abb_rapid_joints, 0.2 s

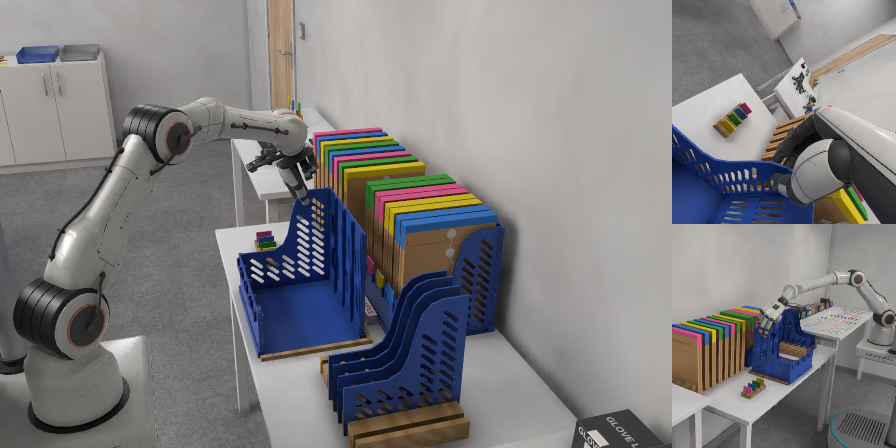R joints -42 40 69 22 38 -85, 623 593 275, 37 5 -93, -1 100 5, 13, tips 21 49 177, 34 84 178, 9 84 178, -14 58 91, -30 55 84. Torso joints 538. Base. Camera 229 -1006 958, 26 87 -42, 96 -29 0
MoveAbsJ [-42.3,40.1,68.6,21.5,38.0,-85.5], vmax, fine, tool0;
g_MoveTo 13.2;
Set_thumb [21.2,49.3,176.6];
Set_index [33.5,83.5,177.9];
Set_middle [8.5,84.1,178.3];
Set_ring [-13.9,58.5,91.0];
Set_little [-30.2,55.5,84.0];
Set_torso [537.7];
Set_base [0.0,0.0,0.0];

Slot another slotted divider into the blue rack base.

MoveAbsJ [-42.3,40.0,68.4,21.3,38.2,-85.4], vmax, fine, tool0;
g_MoveTo 13.7;
Set_thumb [20.6,49.0,176.7];
Set_index [33.5,83.6,177.9];
Set_middle [8.5,84.2,178.3];
Set_ring [-13.9,57.4,93.5];
Set_little [-29.8,55.5,84.2];
Set_base [0.0,-0.1,0.0];
